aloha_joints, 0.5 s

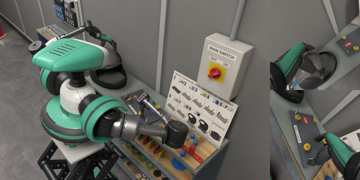R joints 80 44 -94 121 40 -59 56, 439 -24 69, 0 0 -100, 84 54 0, 83, tips 15 -1 124, 24 95 127, 6 99 125, -9 40 66, -21 39 60. L joints 93 91 -65 115 89 -73 15, 465 379 310, -1 1 -100, -99 16 1, 96, tips 15 12 123, 21 -106 124, 4 -106 125, -13 -107 122, -28 -104 102. Torso joints 233. Base. Camera -300 -809 1095, 50 60 -62, 76 -65 0
[1.616, 1.592, -1.132, 2.002, 1.551, -1.270, 0.270, 1.00, 0.015, 0.012, 0.123, 0.021, -0.106, 0.124, 0.004, -0.106, 0.125, -0.013, -0.107, 0.122, -0.028, -0.104, 0.102, 1.391, 0.776, -1.645, 2.112, 0.692, -1.021, 0.985, 0.87, 0.015, -0.001, 0.124, 0.024, 0.095, 0.127, 0.006, 0.099, 0.125, -0.009, 0.040, 0.066, -0.021, 0.039, 0.060, 0.233, 0.000, 0.000, 0.000]

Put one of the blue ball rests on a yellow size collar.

[1.617, 1.593, -1.132, 2.003, 1.551, -1.270, 0.270, 1.00, 0.015, 0.012, 0.123, 0.021, -0.106, 0.124, 0.004, -0.106, 0.125, -0.013, -0.107, 0.122, -0.028, -0.104, 0.102, 1.388, 1.065, -1.625, 2.209, 0.674, -1.028, 1.082, 0.45, 0.015, 0.021, 0.124, 0.024, 0.076, 0.125, 0.006, 0.076, 0.125, -0.009, 0.040, 0.066, -0.021, 0.039, 0.060, 0.233, 0.000, 0.000, 0.000]
